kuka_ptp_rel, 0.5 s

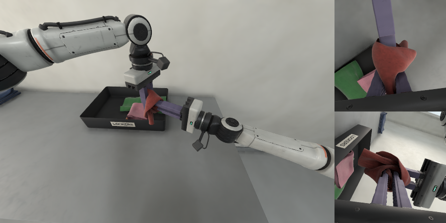R joints 61 42 -80 115 161 4 168, 476 86 245, 38 92 0, -13 5 99, 11. L joints 106 27 -93 86 103 -95 -54, 495 118 213, 0 0 -100, -92 39 0, 17. Torso joints 339. Base. Head 6 43. Camera 153 8 514, 73 7 -68, 10 -100 0

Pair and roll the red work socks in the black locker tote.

R: GRIP(12.1)
L: PTP_REL {A1 -0.12, A2 0.82, A3 0.06, A4 -0.39, A5 -0.24, A6 -0.28, A7 -1.18}
L: GRIP(9.3)
